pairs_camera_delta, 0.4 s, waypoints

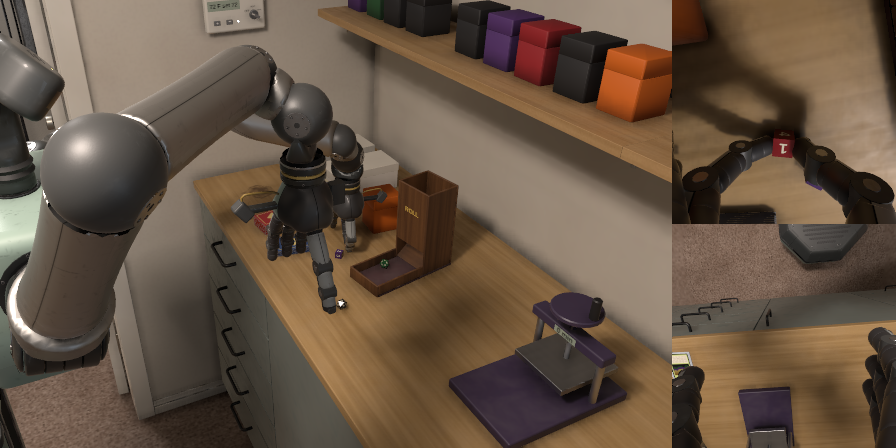R -42 68 898, 0 87 50, -44 -45 78, 126, tips 0 -75 145, 23 74 147, 0 74 147, -23 74 147. L 30 45 1564, 2 86 51, 16 50 -85, 12, tips 0 15 145, 23 -90 139, 0 -15 146, -23 -90 139. Camera 1724, 0 -86 -50

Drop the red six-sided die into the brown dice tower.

R: position x=+0 y=+0 z=+0 index index_x=+0 index_y=+0 index_z=+0 | L: position x=+0 y=-9 z=-6 rotation rx=+0.2 ry=+0.3 rz=-0.6 grip=-12 thumb thumb_x=+0 thumb_y=-6 thumb_z=-2 index index_x=+0 index_y=-1 index_z=+0 middle middle_x=+0 middle_y=+8 middle_z=-2 ring ring_x=+0 ring_y=+5 ring_z=+3
